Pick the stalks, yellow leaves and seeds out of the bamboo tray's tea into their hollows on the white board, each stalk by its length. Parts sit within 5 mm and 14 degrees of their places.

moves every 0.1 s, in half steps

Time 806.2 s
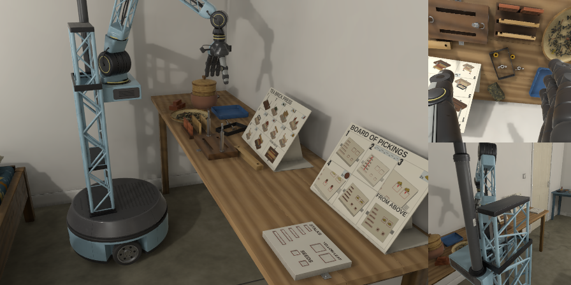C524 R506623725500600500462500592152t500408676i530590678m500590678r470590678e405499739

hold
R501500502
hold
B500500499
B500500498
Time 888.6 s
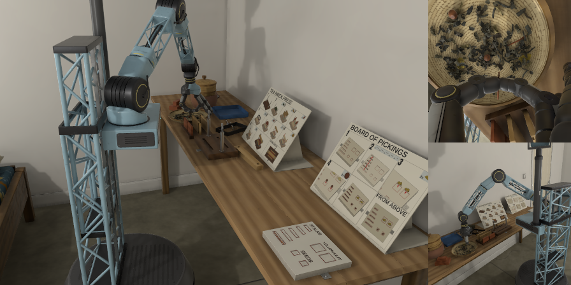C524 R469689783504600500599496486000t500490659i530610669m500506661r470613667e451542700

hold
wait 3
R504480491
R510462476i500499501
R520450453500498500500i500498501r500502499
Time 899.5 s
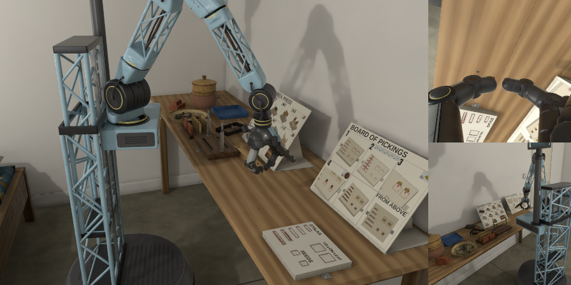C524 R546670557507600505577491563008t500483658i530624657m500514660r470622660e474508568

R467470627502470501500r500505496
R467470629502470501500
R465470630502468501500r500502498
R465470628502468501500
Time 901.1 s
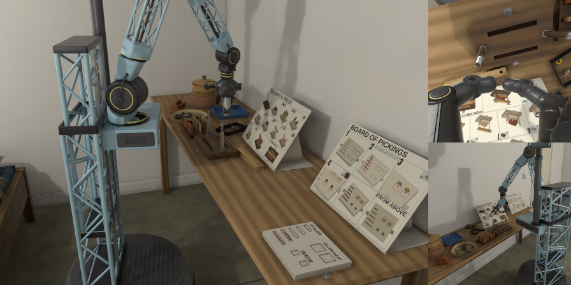C524 R514653664499600509491491599008t500483658i530624657m500514660r470625657e460497606

R448498627504466501500
R448498627504466501500
R446498627502466501500
R445500625502468501500
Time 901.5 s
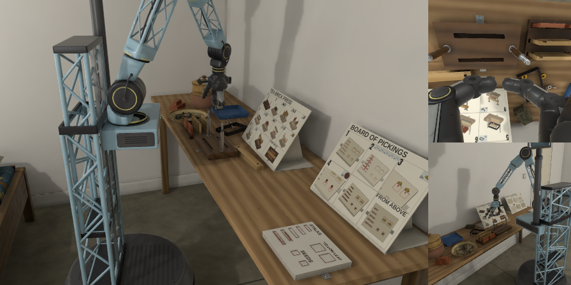C524 R503653690496599510467490594008t500483658i530624657m500514660r470625657e466500615

R444506626502468501500
R442512622502468501500
R442520620502470501500
R442528620504472499500
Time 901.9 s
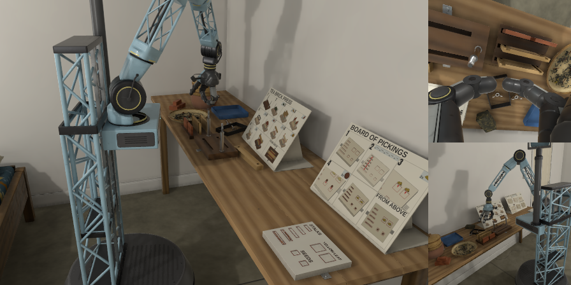C524 R491655715493599509447489584008t500483658i530624657m500514660r470625657e475506629

R441534618504472499500
R439538617502472501500
R440544614502474501500
R440548612502476501500
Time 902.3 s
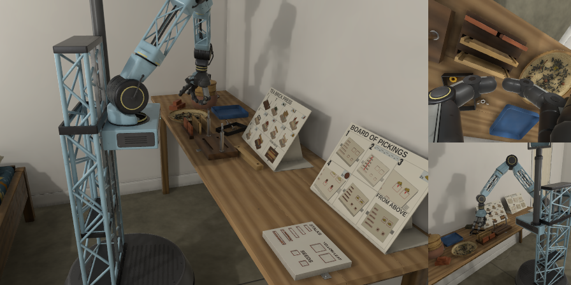C524 R479663740491599508432488572008t500483658i530624657m500514660r470625657e482517649

R441550608502478499500
R444552605504480499500
R448550597504482499500
R455548585502486499500
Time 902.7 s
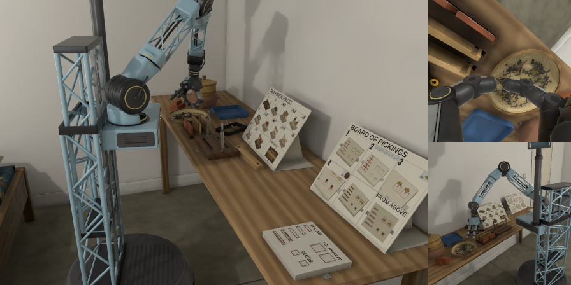C524 R467674762490599506422488561008t500483658i530624657m500514660r470625657e483531669

R463546568502488499500
R469544554502490501500
R478540539
R486534525504496499500
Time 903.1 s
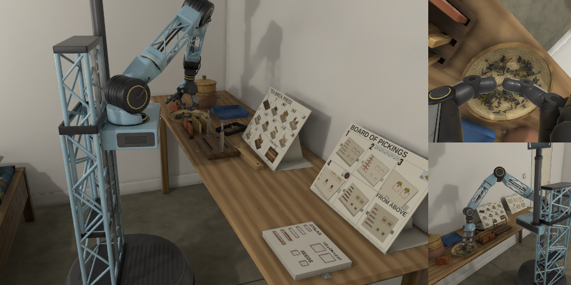C524 R461683774489599505418487555008t500483658i530624657m500514660r470625657e482542682

R491524513
R497510505502498499500
hold
hold
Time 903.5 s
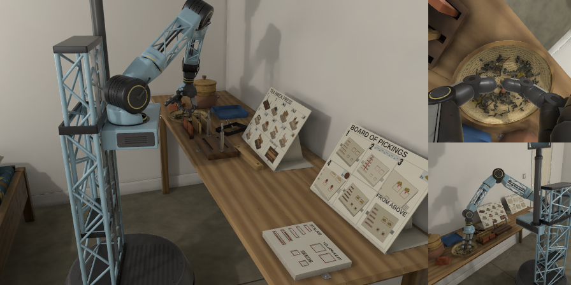C524 R460686776489599506417487554008t500483658i530624657m500514660r470625657e482544684

hold
hold
hold
hold
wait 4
